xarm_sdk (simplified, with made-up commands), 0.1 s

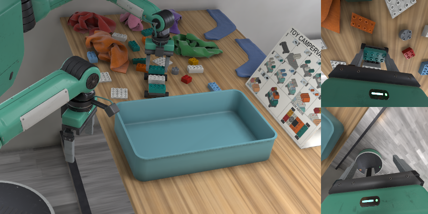R 505 -204 226, 0 0 -100, 0 -100 0, 110. L 514 530 56, -1 -1 -100, 95 31 -1, 63. Base. Camera 891 -1080 1025, -17 80 -57, 96 27 10
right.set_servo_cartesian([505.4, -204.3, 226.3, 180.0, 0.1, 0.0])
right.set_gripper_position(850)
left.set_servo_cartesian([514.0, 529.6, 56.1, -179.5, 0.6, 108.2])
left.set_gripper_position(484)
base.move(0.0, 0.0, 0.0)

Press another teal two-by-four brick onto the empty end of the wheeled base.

right.set_servo_cartesian([505.4, -204.2, 226.3, 180.0, 0.1, 0.0])
left.set_servo_cartesian([513.9, 530.5, 51.7, -179.6, 0.6, 108.1])
left.set_gripper_position(409)
